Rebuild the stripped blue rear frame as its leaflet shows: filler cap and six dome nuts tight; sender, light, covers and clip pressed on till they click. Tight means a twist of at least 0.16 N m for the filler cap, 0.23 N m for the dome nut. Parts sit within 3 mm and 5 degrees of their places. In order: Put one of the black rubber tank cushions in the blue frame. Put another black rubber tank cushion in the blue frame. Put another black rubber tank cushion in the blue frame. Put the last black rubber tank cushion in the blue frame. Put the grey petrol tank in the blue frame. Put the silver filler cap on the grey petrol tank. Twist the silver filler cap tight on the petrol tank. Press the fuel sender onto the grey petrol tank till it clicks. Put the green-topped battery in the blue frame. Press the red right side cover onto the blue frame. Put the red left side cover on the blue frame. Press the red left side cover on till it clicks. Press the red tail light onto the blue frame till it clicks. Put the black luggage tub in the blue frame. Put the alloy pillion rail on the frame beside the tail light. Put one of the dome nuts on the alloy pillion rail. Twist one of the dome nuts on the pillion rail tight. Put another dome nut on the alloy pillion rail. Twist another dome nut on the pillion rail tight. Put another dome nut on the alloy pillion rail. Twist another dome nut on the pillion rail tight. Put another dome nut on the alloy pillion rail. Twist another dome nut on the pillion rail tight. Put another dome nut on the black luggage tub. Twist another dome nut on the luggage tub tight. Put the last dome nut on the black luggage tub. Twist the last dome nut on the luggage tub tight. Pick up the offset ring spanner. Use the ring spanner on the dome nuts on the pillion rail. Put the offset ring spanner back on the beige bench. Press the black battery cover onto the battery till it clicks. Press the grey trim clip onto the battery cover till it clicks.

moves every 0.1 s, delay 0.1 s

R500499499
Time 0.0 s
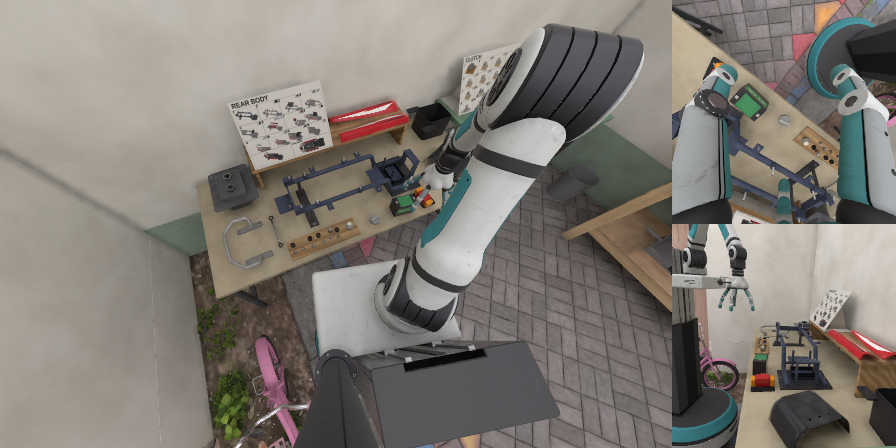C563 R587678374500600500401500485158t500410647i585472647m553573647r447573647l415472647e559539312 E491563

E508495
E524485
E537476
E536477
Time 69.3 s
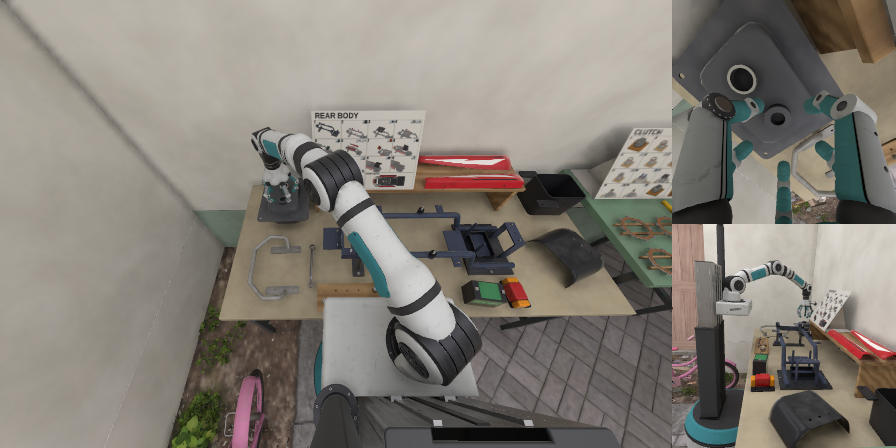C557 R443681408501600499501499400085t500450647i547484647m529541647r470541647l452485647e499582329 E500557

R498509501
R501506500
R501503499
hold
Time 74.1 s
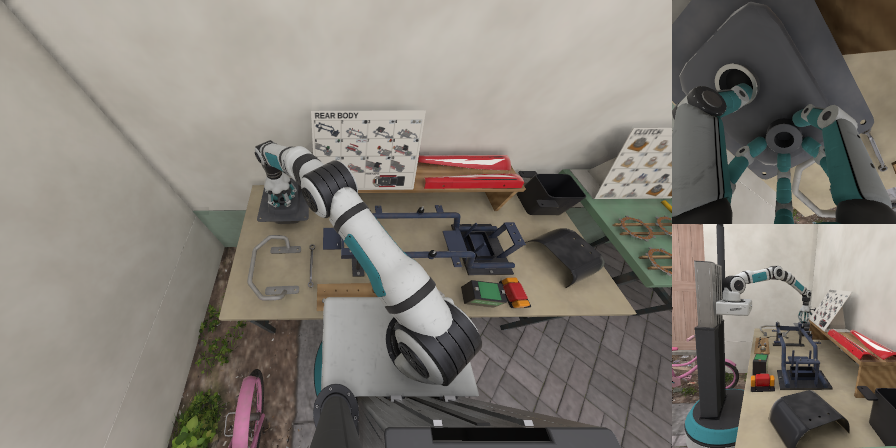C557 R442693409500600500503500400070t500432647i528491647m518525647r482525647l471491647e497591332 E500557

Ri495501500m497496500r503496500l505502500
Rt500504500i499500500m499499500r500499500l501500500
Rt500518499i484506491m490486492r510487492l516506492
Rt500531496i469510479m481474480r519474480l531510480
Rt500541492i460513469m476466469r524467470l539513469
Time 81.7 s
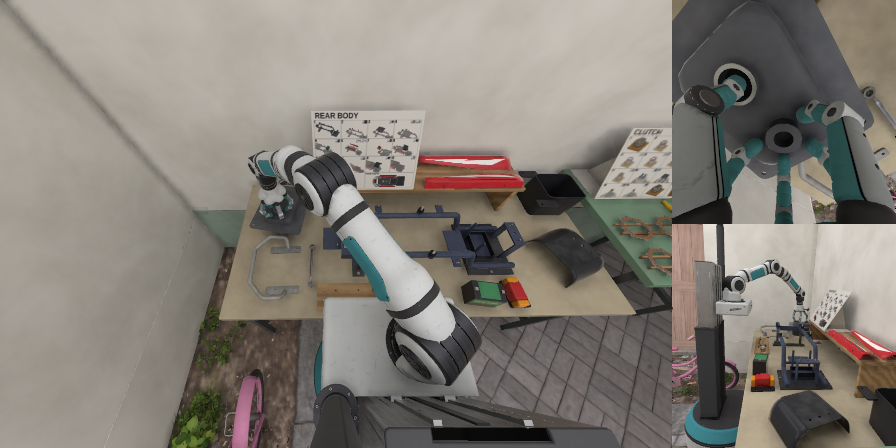C557 R439693395500600500482500402079t500429647i534489647m520528647r479529647l466489647e495581326 E500557

Rt500504500i495501500m497496500r503496500l505501500
Ri495502500m497496500r503495500l505502500
Rm497496500r503495500l505502500
Ri495502500m497496500r503496500l505502500
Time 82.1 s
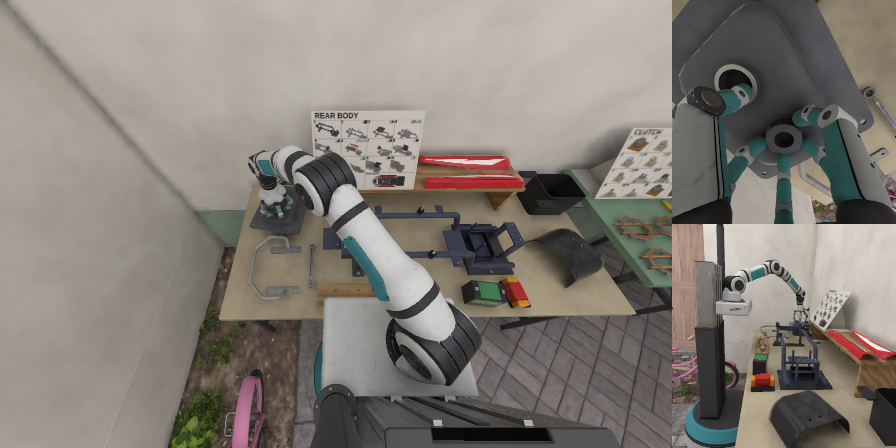C557 R439693395500600499482499402070t500432647i529490647m517524647r481526647l471490647e496581326 E500557

Ri495502500m497495500r504496500l505502500
Ri495502500m500500499r504496500l500501500
Rt500511500i492503496m495492496r505493496l509503496
Rt500525498i476508486m485479486r515480486l525508486
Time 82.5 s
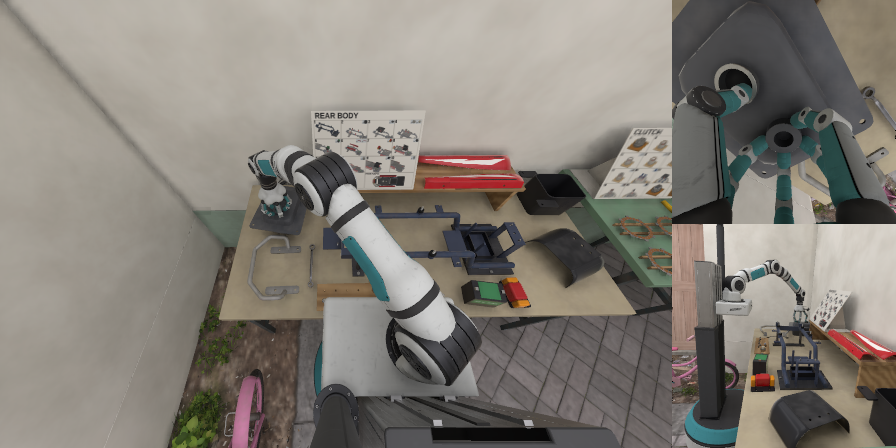C557 R439693395500600499482499402066t500432647i525492648m516522647r484522648l474491647e495581326 E500557

Rt500538494i464512473m477468474r522469473l537512473
Rt500541492i461512470m476466470r524467470l539513470
Rt500540492i462512470r523467471
Rr522467471
Ri463512471m478466471
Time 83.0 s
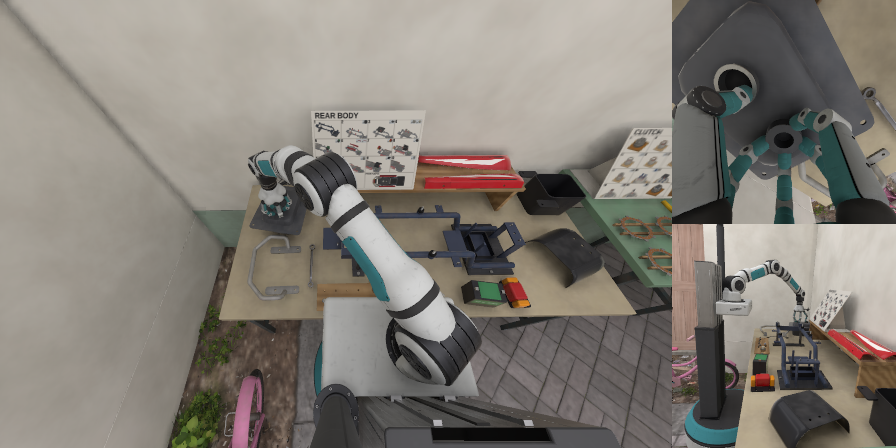C557 R439693395500600500482500402062t500434646i523492646m514521646r485521646l476492646e495581326 E500557

hold
R497492498
R491481498
R484466497
R480453495501501501500
R483445488502503501500
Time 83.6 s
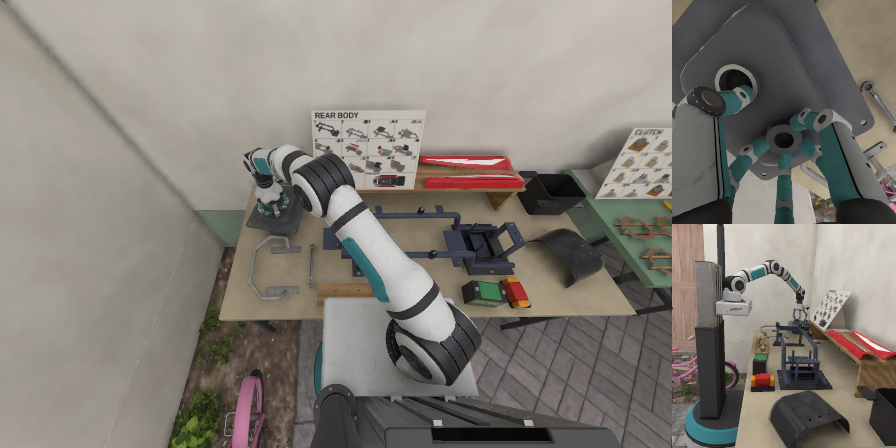C557 R436688394500600498482498402062t500434646i524493646m514521646r485521646l476492646e495580324 E500557

R489447478502505500500
R497453469502507500500
R503459461501509499500
R508461461501512499500
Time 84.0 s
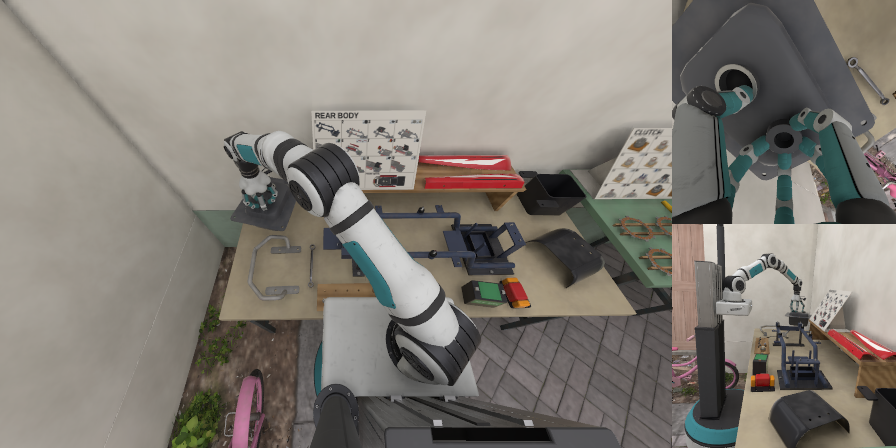C557 R430669386499600499475499403062t500434646i524493646m514521646r485521646l476492646e496568317 E500557

R514464466501517500500r521466471
R520467475501523500500
R525470485501529499500
R528472492501532499500
